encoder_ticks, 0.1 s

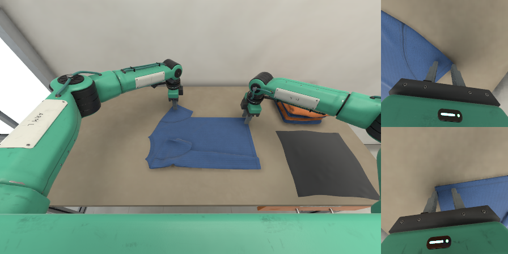R joints 77 45 -93 89 -99 78 -45, 636 -278 829, 1 0 -100, -100 0 -1, 37. L joints 82 12 -99 56 89 -77 -46, 736 80 826, -1 0 -100, 100 0 -1, 34. Torso joints 624. Base. Head 0 52. Camera 132 -2 1408, 61 0 -79, 0 -100 0
2929,2560,993,3059,919,2933,1538,37,2976,2190,926,2683,3060,1174,1527,34,624,0,0,2048,2047,2639

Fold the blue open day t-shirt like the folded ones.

2923,2559,991,3056,915,2926,1538,37,2969,2186,926,2675,3057,1178,1529,34,624,0,0,2048,2047,2639
